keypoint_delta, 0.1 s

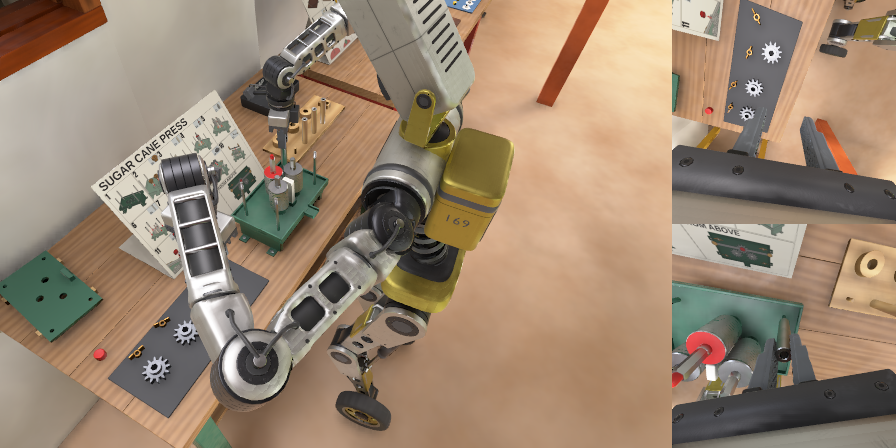R -105 789 894, -1 100 0, 9 0 100, 16. L -197 668 436, 0 100 0, 92 0 -39, 42. Base. Camera 975, 4 79 61, 100 -5 0

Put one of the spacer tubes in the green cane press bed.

R499522500503500517500500485 L499500501 B500500500
